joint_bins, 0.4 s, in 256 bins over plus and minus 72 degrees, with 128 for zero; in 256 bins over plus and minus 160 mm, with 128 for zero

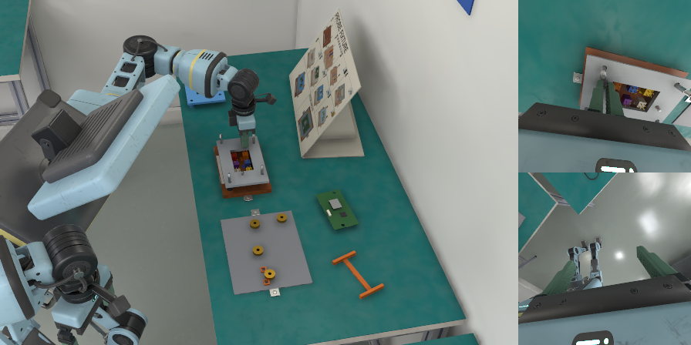R joints 28 131 36 121 142 -91 46, 328 -281 347, 0 0 -100, 0 -100 0, 110. L joints 119 105 -94 112 89 -86 35, 325 573 61, 0 0 -100, 47 -88 0, 7. Torso joints 362. Base. Camera 785 -788 1337, -21 68 -70, 96 29 0

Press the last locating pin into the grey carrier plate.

128 128 128 128 128 128 128 255 128 128 129 128 128 127 128 0 128 128 128 128
